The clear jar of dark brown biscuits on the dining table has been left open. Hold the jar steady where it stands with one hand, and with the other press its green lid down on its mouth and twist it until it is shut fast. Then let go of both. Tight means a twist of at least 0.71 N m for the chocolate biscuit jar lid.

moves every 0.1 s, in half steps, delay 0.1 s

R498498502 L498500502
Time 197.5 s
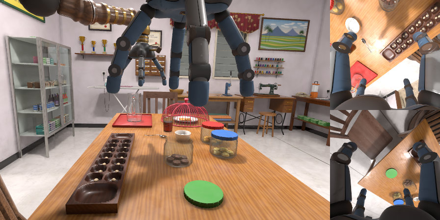C511 R505507329500600500492500600195t500390679i609500679m500609679r391500679e412442281 L470513485500600500508500400195t500610679i610500679m500390679r390500679e400448408

R504500516500494500500t500506500i494500500m500494500r506500500 L500500498497510494500
R512504537500482500500t500512500i489500500m500489500r511500500 L501502492492526487500
R521508556500472500500t500511500i489500500m500489500r511500500 L503506488490540481500
R526512569500466498500t500508500i489500500m500489500r511500500 L506508485489550475500
R531516573500464498500t500505500i489500500m500489500r511500500 L506512483491554471500
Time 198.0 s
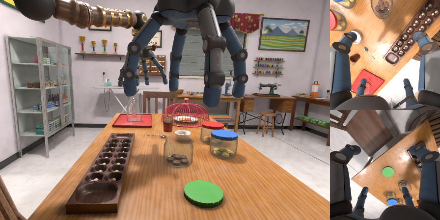C511 R509509337500600501476499597175t500403679i597500679m500597679r403500679e417440285 L472514482510599494484495401195t500610679i610500679m500390679r390500679e396451409

R530518571500464500500t500505500i489500500m500489500r511500500 L506514481492552469500
R528522569500466498500t500506500i496500500m500496500r504500500 L506516479494552468500
R528524569500466498500t500507500i496500500m500496500r504500500 L508516479496552466500
R526526569500466498500t500499500i494500500m500494500r506500500 L508518481498550464500
R528530567500466498500t500510501i476500500m500476500r524500500 L506522483500550464500
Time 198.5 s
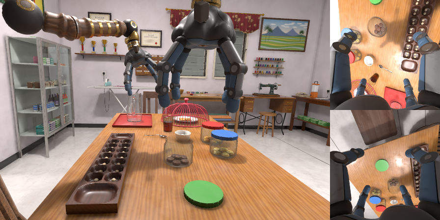C511 R518516357499600500445500583154t500412679i586500679m500586679r414500679e431435297 L475518476532592479437504422195t500610679i610500679m500390679r390500679e382461415

R528532567500466498500t500502500i500500499m500500499r500500499e545480561 L506524481504548461500
R528534565502468498500t500508500i496500500m500496500r504500500e542480566 L508526481505546459500e454522521
R526536563502468498500t500499499i511500499m500512499r489500499 L508528481507544457500
R525536561500468498500r493500500 L506530481509542457500
R523534556500472498500i507500500m500507500 L504528481509536461500
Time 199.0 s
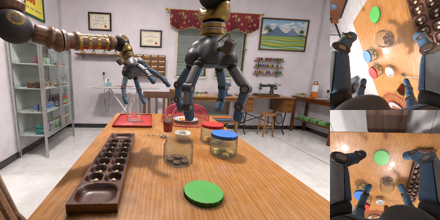C511 R526526375499600500421499561144t500417679i580500679m500580679r420500679e443430315 L479524470552578465417537458195t500610679i610500679m500390679r390500679e368468421

R518530546502478498500r497500500 L504522485508528467500
R509518527502486498500t500499500 L503514492506518479500
R503504510
R500498498 L496500498500502498500
hold
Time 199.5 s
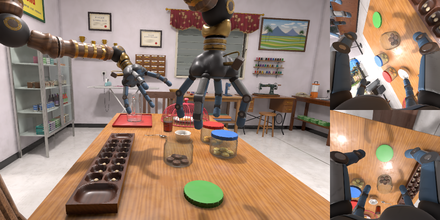C511 R530532384499600500413499549150t500415679i585500679m500585679r416500679e447428329 L481529467560568458420555476195t500610679i610500679m500390679r390500679e363470425

R496498498
hold
hold
R494496501 L496498502
R494496501
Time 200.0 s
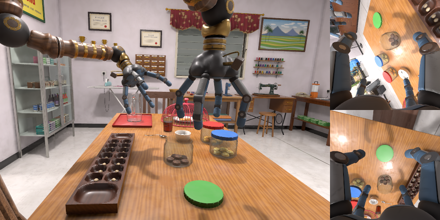C511 R530532383500600500413500549150t500415679i585500679m500585679r416500679e447429328 L480529467560568458420556476195t500610679i610500679m500390679r390500679e363470425

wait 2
Lt500500499i505500498m500503500r502500500
Lt500483505r519500505
Lt500471508m500503500
Lt500471507m500502500r519500504
Lt500470504r519500503
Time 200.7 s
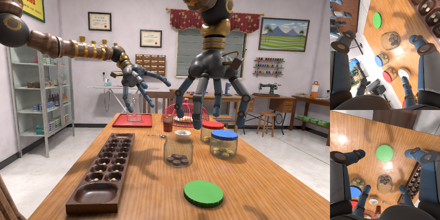C511 R530531383500600500413500549150t500415679i585500679m500585679r416500679e447429328 L480529467560568458420556476180t500593684i614500677m500394679r404500683e362470425

Lt500465498m500501500r519500502
Lt500463494r519500501
Lt500464490r519500500
Lt500467485r519500499
Lt500469482r518500498
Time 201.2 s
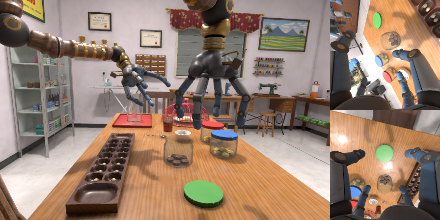C511 R530531383500600500413500549150t500415679i585500679m500585679r416500679e447429328 L480529467560568458420556476122t500537681i614500677m500395679r433500685e362470425

Lt500474482r518500497
Lt500480487r518500496
Lt500484490r518500495
R496504500e505502509 L498504500t500485492r517500495e502508504
R496516500e505514509 L498516500t500486491r517500494e502520504
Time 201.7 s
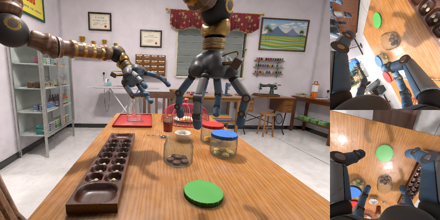C511 R530531383500600500413500549150t500415679i585500679m500585679r416500679e447429328 L480529467560568458420556476080t500495657i614500677m500395679r461500681e362470425

R498528500e503528510 L498530500t500486489r516500493e501534506
R498538500e503536512 L498540500t500486487r516500492e501542506
R498548500e502540514 L496548500t500486478r515500491e501544506
R498550500e502542514 L496550500t500490482r515500491e503542506
R496542500e501540510 L498544500r514500490e503542506
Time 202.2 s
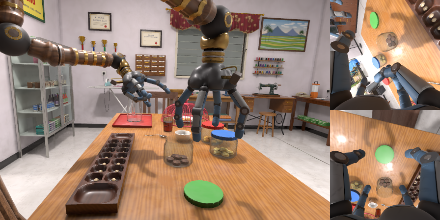C511 R530541383500600500413500549150t500415679i585500679m500585679r416500679e447437329 L480538467560568458420556476056t500471636i614500677m500395679r487500670e362479425

R496536500e503538508 L498538500t500499493r513500489e503542506
R496536498e503538508 L498536500r513500489e501542506
R498538498e503538510 L498538500t500500498r512500488e501542506
R498538500e503538512 L498540500r511500488e503542506
R498538502e503538510 L498538500r510500487e502542504
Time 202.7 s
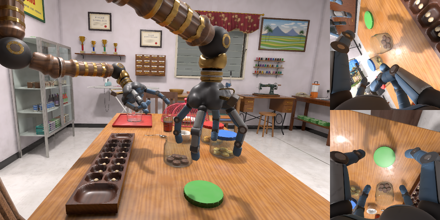C511 R530553383500600500413500549150t500415679i585500679m500585679r416500679e447449329 L480550467560568458420556476051t500466622i614500677m500395679r508500653e362490425

R496540500e503540510 L498538500r510500487e500542504
R496536500e503538508 L496538500r509500486e501542506
R496536500e503538508 L496538500r509500486e501542506
R498536500e503538510 L498538500r508500486e503542506
R498536500e503538508 L498536500r508500486e503542506
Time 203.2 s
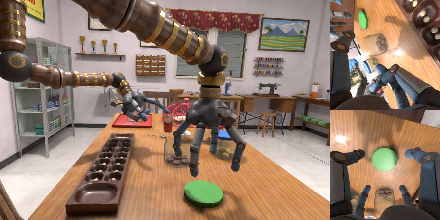C511 R530564384500600500413500549150t500415679i585500679m500585679r416500679e447460329 L480561467560568458420556476050t500465620i614500677m500395679r518500639e362502425

R498530500e504536504 L498530500t500501503r508500486e502542504
R498518500e504528502 L498520500t500501503r507500486e502532504
R498506498 Le500516504
Lr507501486
R496498500
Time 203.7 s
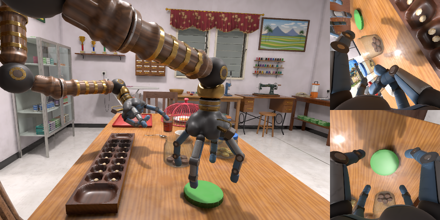C511 R530571383500600500413500549150t500415679i585500679m500585679r416500679e447469328 L480568467560568458420556476049t500464616i614500677m500395679r520499636e363511424

Lr507501486
hold
R498504500t500504500i498500500m500498500r502500500
R500532500t500506500i496500500m500496500r505500500 Lr506501487
R500560500500500498500i496500500m500496500
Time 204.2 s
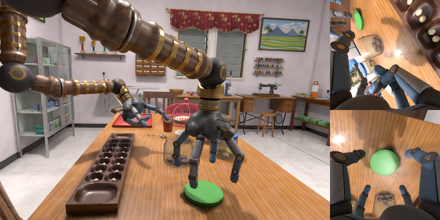C511 R530572383500600500413500549149t500416679i585500679m500585679r416500679e447469328 L480568467560568458420556476049t500464617i614500677m500395679r521499634e362510425

R498566502i495500500m500496500r505500500
R498556500i495500500m500495500r505500500
R496540500t500501500i495500500r505500500
R496524500t500502500i495500500m500495500r505500500
R496510498t500503500i495500500m500495500r505500500 Lr506501487
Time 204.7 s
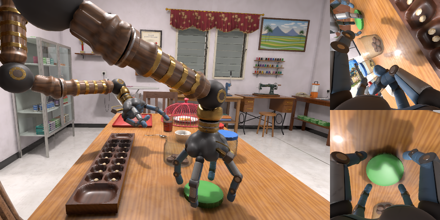C511 R530587383500600500413500549137t500421679i578500679m500578679r424500679e446471340 L480568467560568458420556476049t500464616i614500677m500395679r521499633e362510425

Rt500503500i495500500m500495500r505500500 Lr506501487
Rt500503500i495500500m500495500r505500500
Rt500505500i495500500m500495500r505500500
Ri495500500m500495500r505500500
Rt500505500i495500500m500495500r505500500
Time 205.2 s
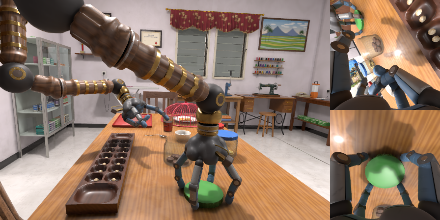C511 R530589383500600500413500549125t500426679i570500679m500571679r431500679e446472341 L480568467560568458420556476048t500463615i614500677m500395679r521499634e362510425

Rt500505500i495500500m500495500r505500500
Rt500505500i500500499m500495500r500500499
Rt500505500i501500500m500501500r499500500 Lr506501487
Rt500501500i498500500m500498500r502500500
R496492502t500512498i479500497m500480497r521500497 Lr506501487
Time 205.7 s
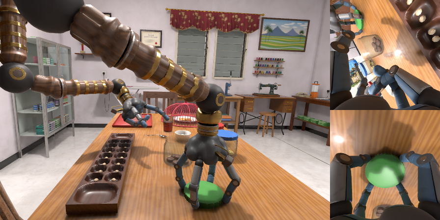C511 R530589383500600500413500549115t500433679i569500679m500567679r433500679e446472341 L480568467560568458420556476048t500463614i614500677m500395679r521499633e362510425

R495466509t500525494i462500490m500461489r538500490
R494438515500498500500t500534490i452501484m500451483r548501483
R489418529500486500500e512478466
R483412548500476500500r546501484e518472480 Lr506501487
R479418563498470502500t500532491i453500484
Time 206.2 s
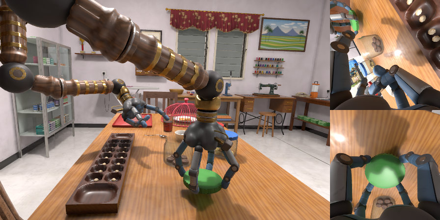C511 R529577387501600500411501545110t500435678i565500678m500565678r436500678e446470333 L480568467560568458420556476049t500464616i614500677m500395679r521499632e362510425

R475432577498466502500
R472446590500460502500 Lr506501487
R471458596500454502500 L500502500
R471468598500454502500 L509516493
R469478600500454502500 L518532486
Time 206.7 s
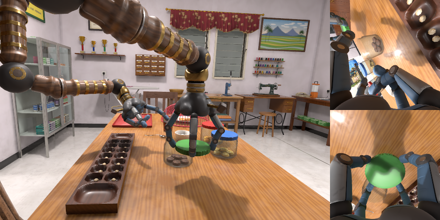C511 R523560409501600499401501511110t500435678i565500678m500565678r436500678e451464337 L480569467560568458420556476048t500463615i614500677m500395679r521499633e363510425

R473488594500452500500e511478573 L526544481
R474498586502452500500e508480572 L530548478
R476506571502458500500 L527544477
R482508554500466500500 L522536481502498500500
R488506538500476500500 L514524486
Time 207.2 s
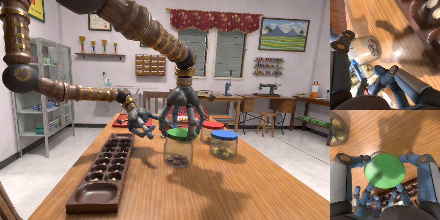C511 R516558434500600500406500467110t500435678i565500678m500565678r436500678e452460355 L488581462560568457420555476048t500463614i614500677m500395679r521499633e365511429

R491506523502484500500 L509516491
R493504509502492500500
R496500500 L500500496
hold
Rm501453484r546502484
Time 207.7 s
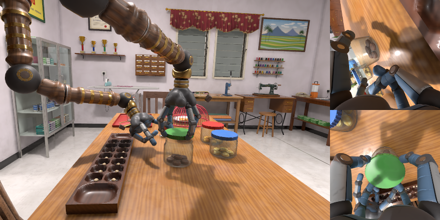C511 R514560440500600500411500454110t500435678i565500678m500565678r436500678e451459362 L491585460560568458420555476048t500464616i614500677m500395679r521499632e366511430

R496498498500500498500
hold
R498498498
L498496498
hold
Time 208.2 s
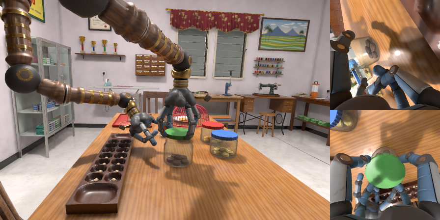C511 R514560440501600500411500454110t500435678i565500678m500565678r436500678e451459362 L491585460560568458420555476048t500463615i614500677m500395679r522499633e366511430

hold
hold
hold
R498504498500482502500 L509506489
R498512498500468502500 L520516482
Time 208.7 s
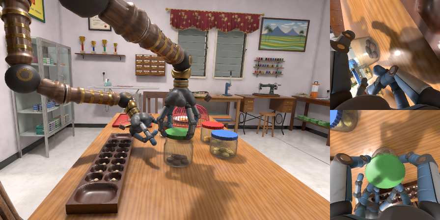C511 R514560440500600500412500452110t500435678i565500678m500565678r436500678e451459362 L491585459560568458420555476048t500463615i614500677m500395679r522499633e366511429

R498514498502472500500 L527520477
R498512498502480500500 L531522474
R500510496500490500500 L533520472r505501488
R498506498 L533518472
L527514477
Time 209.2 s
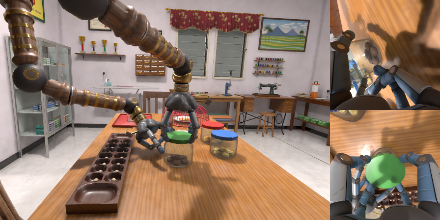C511 R514564440499600500423500436110t500435678i565500678m500565678r436500678e451460364 L500591453560568458420555476048t500463614i614500677m500395679r521499633e371511432

R498498498 L520510484
L511506489500500500500
L505502491
L502498496
Lr505501488
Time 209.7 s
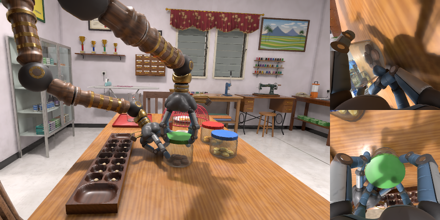C511 R514565440500600500423500436110t500435678i565500678m500565678r436500678e450460364 L505594449560568458420555476048t500464616i614500677m500395679r522499632e376509432

hold
hold
hold
hold
R498498496 L498498498
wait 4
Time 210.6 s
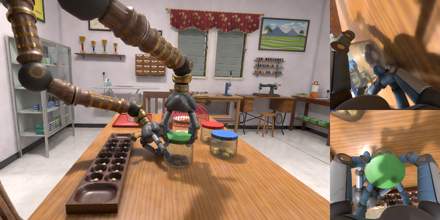C511 R514565440500600500423500436110t500435678i565500678m500565678r436500678e450460364 L505594449560568458420555476048t500463614i614500677m500395679r522499632e376509431

Li494500501m500505500
Li495500501m500519504
Li495500501m500519504
Li494500501m500519503
Lm500519502
Li494500501m500519501
Li495500500m501519500
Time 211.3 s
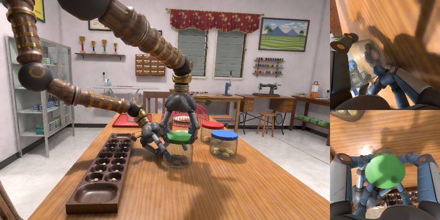C511 R514565440500600500423500436110t500436678i565500678m500565678r436500678e450460364 L505594449560568458420555476025t500463614i605500679m499419683r522499632e376509431

Ri453501484r546503484 Li495499500m503519500
Li494498501m505519500
Li491497501m507518499
Li489495502m508518499
Li486494503
Li482493503
R497504494500504500500
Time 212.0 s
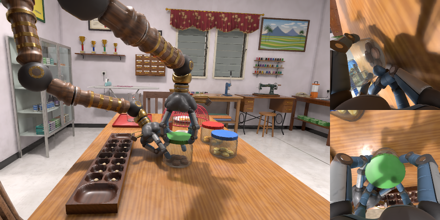C511 R514565440499600500423500436110t500436678i565500678m500565678r436501678e450460364 L505593449560568458421556476018t500463614i602501678m498426684r522499632e376509431

R497510490500512500500
R497512490500526498500
R497508494500540498500 Li490498502
R498506496500558500500 Li486497502
R498504496498574500500 Li483495503
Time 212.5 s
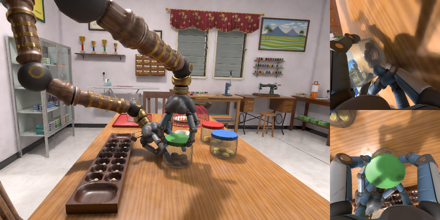C511 R514567439500600501412500452110t500436678i565501678m500565678r436500678e449462363 L505593449560568458420556476018t500463615i601501678m497426684r522500631e376509431

R500502496498586500500e484518516 Li482492503
R498502496500594500500e480528514 Li482490503
R497502494500596500500 Li482489503
R498502496498596500500
R498502496498596500500
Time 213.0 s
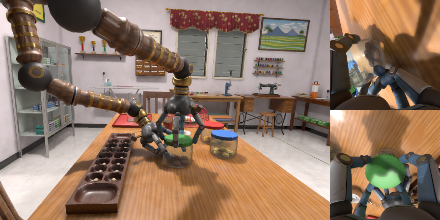C511 R514567439499600501405499531110t500436678i565501678m500566678r436501678e446467365 L505593449560568458420556476018t500463614i601501678m497426684r522499632e376509431

R496502496500596498500
R496502496500596500500
R496502496500596500500
R496502496498596500500
R496502496500596500500e497502512
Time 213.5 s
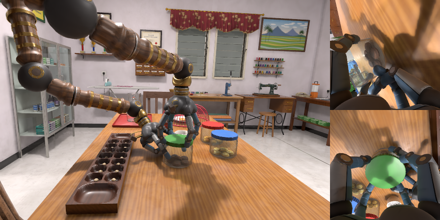C511 R514567439500600501467499594110t500436678i565501678m501566678r436501678e443471366 L505593449560568458420556477018t500463613i601500678m497425684r522499632e376509431

R496502498500596500500
R496502496500596500500i453502484m499452484r546501484
R496502496500596500500
R496502498500596500500
R496502498500596500500
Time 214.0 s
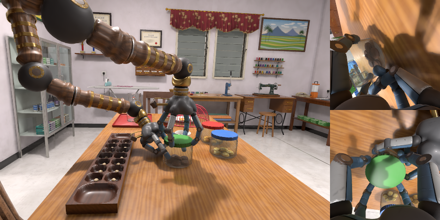C511 R514567439500600500555500584110t500436678i566501678m501566678r436501678e441473367 L505593449560568458420556477018t500463615i601500678m497425684r522500631e376509431

R496502498500596500500e495502511
R496502498500596500500
R496502498500596500500
R496504498500596500500
R496506498500592500500
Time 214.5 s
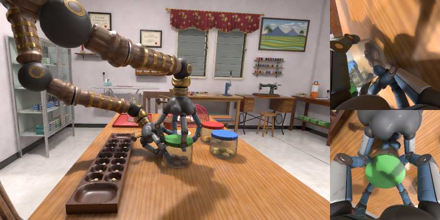C511 R514568439500600500600500507110t500436678i566501678m501566678r436501678e438476369 L505593449560568458420556477018t500463615i600500678m497425684r522500632e376509431

R496508498500584500500
R496510496500576500500
R496512496500570500500
R496514496500562500500e503496512
R498514496500552500500
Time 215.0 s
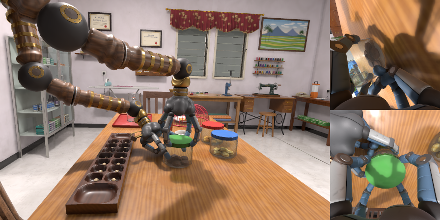C511 R514568439500600500576500435110t500436678i565500678m501565678r436501678e436477372 L505593449560568458420556477018t500463614i600500678m497425684r522500632e377509431

R498514496500544500500i453504484m497453484r545500484
R496514496500538500500i453501484m498453484r545498484
R496514496500530500500
R496514496500520502500
hold
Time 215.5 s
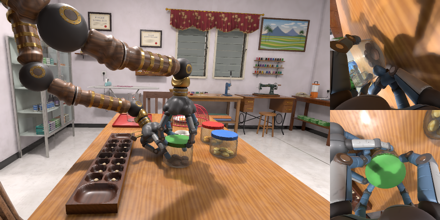C511 R514568439500600500549500413110t500436678i566498678m504565678r437502678e435478372 L505593449559568457420555477021t500463613i598500678m497422684r522500632e377509432

hold
hold
Li509500499m500491500
Li512500497m500492500
Li515500496m500491500r505500488
R493514495 Lm500492500
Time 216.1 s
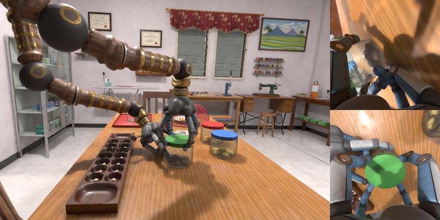C511 R514568439500600501547500412110t500435678i566499678m503565678r437501678e436477372 L505594449559568457420555477027t500463615i604500678m497417684r522500631e377509432

Li504500500m502487498r505500488
Li502500501m502484497
Ri452501485m498454485r545500485 Li501500501m502484496
Li503500500m501488496
Li503500499m501493497
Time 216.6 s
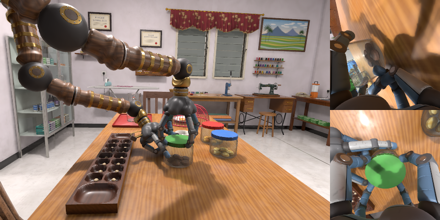C511 R514568439500600501546500411110t500435678i566498678m503565678r437501678e436477373 L505594449560568458420555476046t500463614i614500676m499397682r522499632e377509431

Lr505500488
hold
Li501500500r505501488
R493512495t500524495i463500491m499464491r535500491
R495506495500500500500t500508499i487500499m500487499r512500499 L496498498
R498498496t500499500i500500501m500500501r500500501 L492498501
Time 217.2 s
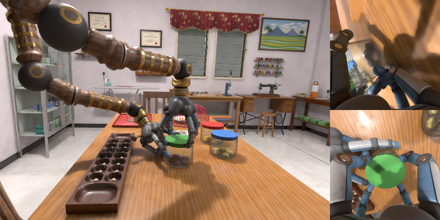C511 R514568439500600500546500411110t500435678i567498678m503565678r437501678e436477373 L505594449560568458420555476053t500463614i618500675m500390679r522500632e377509431

Ri501501500m500501500r499501500 L485496506r505500488
Rt500499500i501501500m500502500r499501500 L477494513
R496498498t500499500i501501500m500502500r499501500 L461490525r505500488
R496494498t500496500i504501500m499505500r494500500 L446482537r505500488
R496488498t500489500i511501500m498511500r486499500 L433470544e458508499
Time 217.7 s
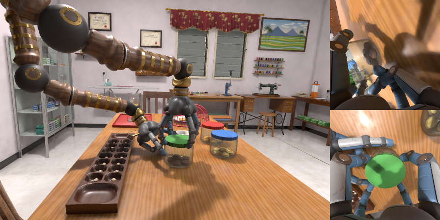C511 R514568439500600500546500411116t500432678i570498679m503567679r435501679e435478372 L500593453560569458420555476053t500463613i618500675m500390679r522499632e371511432

R498480498t500485500i516501499m498515500r483499500 L423460551e464502486
R498462498t500488500i511501499m498513500r487499500 L425450549
R498444498i505501500 L433442546
R498426498 L444440537r505500488
R498416498 L457442527
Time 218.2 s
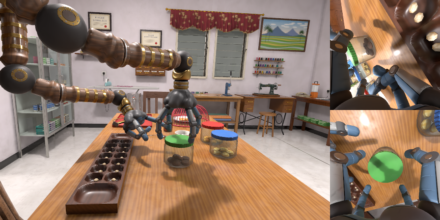C511 R514560439500600501546500411149t500416678i584500678m500584679r417500679e436479370 L480581466560568459421556476053t500463615i618500675m500390679r522500631e361511427

R498416498 L472452517r505501488
R498424498e519482494 L483466510
R498442498 L491480505
R500460498 L494488503
R498480498 Lr505500488
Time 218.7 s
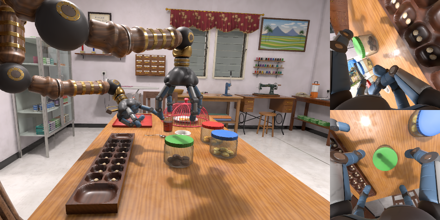C511 R514539439501600501546500411150t500415678i585500679m500585679r416500679e438477366 L473570471560568458420555476053t500463615i618500675m500390679r522500632e360511424

hold
R498498498
hold
hold
hold
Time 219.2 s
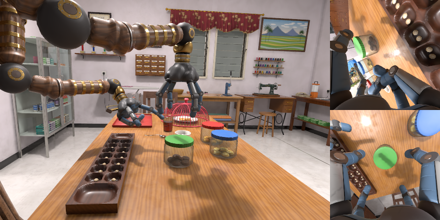C511 R514536439500600500546500411150t500415678i585500679m500585679r416500679e439476366 L473569471560568458420555476053t500463614i618500675m500390679r522500632e360511424

hold
hold
hold
hold
hold
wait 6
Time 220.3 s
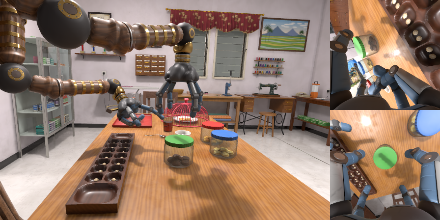C511 R514537439500600500546500411150t500415678i585500679m500585679r416500679e439476366 L473569471560568458420555476053t500463614i618500675m500390679r522500631e360511424

done
